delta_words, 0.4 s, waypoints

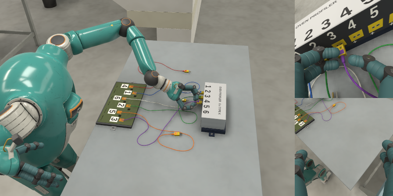R -317 655 536, 64 64 42, 53 3 -85, 126, tips 0 -75 146, 12 74 147, -12 74 147. L 181 883 1044, 85 50 -18, -43 45 -78, 13, tips 0 15 130, 12 -14 131, -12 -14 131. Base. Camera 923, -3 63 78, 100 5 0

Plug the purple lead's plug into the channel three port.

L right 2 close 5t500498500i500504500m500504499 B500500500
